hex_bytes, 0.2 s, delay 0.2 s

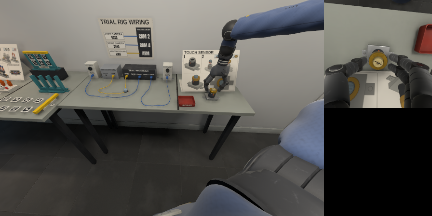R 360 471 709, 0 100 -1, -100 0 4, 57, tips 0 -41 177, 15 39 178, -15 39 178. Base. Camera 548, 0 68 74, 100 0 0

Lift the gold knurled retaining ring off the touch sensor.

7FE8058047F77F9BB8C1E80089F7FF800765800800763800800800800
